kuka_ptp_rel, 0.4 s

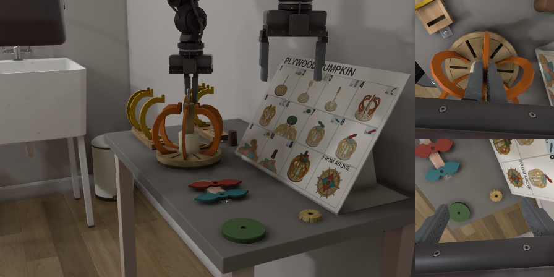R joints 127 46 -136 94 -71 24 -117, 515 -318 1022, 0 0 -100, 93 -38 -1, 95. L joints 110 14 -128 98 -55 14 51, 470 61 908, 0 -1 -100, 86 -51 0, 5. Torso joints 756. Base. Camera -16 -1044 1146, 42 87 -28, 90 -44 0

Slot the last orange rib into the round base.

L: PTP_REL {A1 -1.79, A2 0.12, A3 0.39, A4 -0.82, A5 -0.29, A6 -1.26, A7 -0.73}
L: GRIP(0.3)
